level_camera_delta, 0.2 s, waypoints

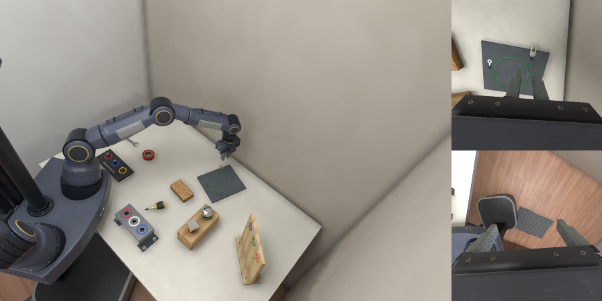R -326 826 95, 0 100 0, -20 0 -98, 110. L 146 1088 918, -1 100 0, 82 1 58, 20. Base. Camera 2021, 10 75 66, 99 -14 0

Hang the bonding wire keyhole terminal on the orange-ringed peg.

R500500500 L509546506501508500500 B500500500
